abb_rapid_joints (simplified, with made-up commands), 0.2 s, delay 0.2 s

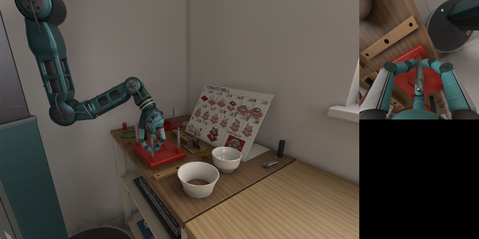R joints 54 -5 121 -22 -82 -149, 226 -278 83, -2 1 -100, -1 100 1, 10, tips 0 -14 151, 12 7 152, -11 6 152. Torso joints 722. Base. Camera -310 -681 420, 84 44 -32, 46 -89 -1
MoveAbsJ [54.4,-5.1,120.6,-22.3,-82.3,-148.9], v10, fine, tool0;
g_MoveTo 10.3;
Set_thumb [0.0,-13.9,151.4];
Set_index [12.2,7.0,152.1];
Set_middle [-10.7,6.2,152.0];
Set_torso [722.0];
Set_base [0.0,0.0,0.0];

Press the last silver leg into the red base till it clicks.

MoveAbsJ [54.5,-4.7,121.6,-22.1,-83.6,-149.5], v20, fine, tool0;
g_MoveTo 27.6;
Set_thumb [0.0,-25.7,151.5];
Set_index [22.0,13.1,152.3];
Set_middle [-21.4,12.2,152.1];
Set_base [-0.1,0.0,0.0];
